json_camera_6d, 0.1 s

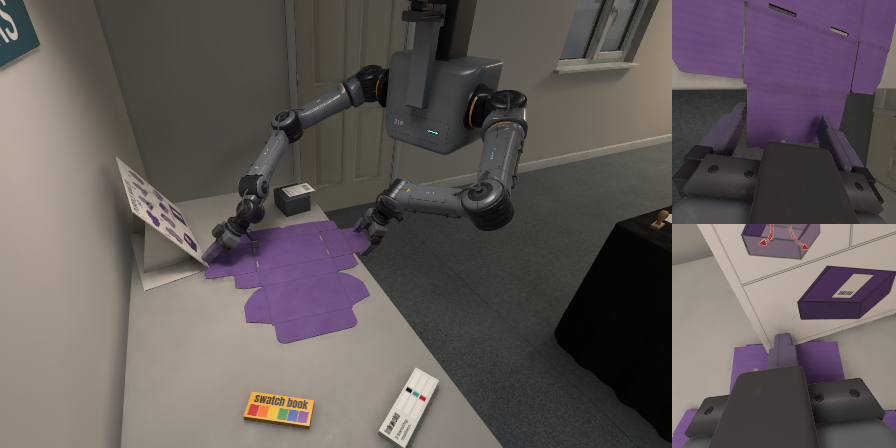R -414 108 1156, -70 71 11, -40 -51 77, 0. L 89 60 1269, -44 63 64, -20 -77 61, 94. Base. Camera 760, 2 -84 -55
{"right": {"position": [-0.414, 0.108, 1.156], "rotation": [-0.599, -0.489, -0.635, -0.398, -0.506, 0.765], "gripper": 0.000}, "left": {"position": [0.089, 0.060, 1.269], "rotation": [-0.872, -0.140, -0.469, -0.204, -0.766, 0.609], "gripper": 0.094}, "base": [0.000, 0.000, 0.000]}

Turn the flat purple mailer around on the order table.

{"right": {"position": [-0.414, 0.110, 1.157], "rotation": [-0.602, -0.483, -0.636, -0.399, -0.508, 0.764], "gripper": 0.000}, "left": {"position": [0.088, 0.058, 1.272], "rotation": [-0.872, -0.140, -0.469, -0.204, -0.766, 0.609], "gripper": 0.094}, "base": [0.000, 0.000, 0.000]}
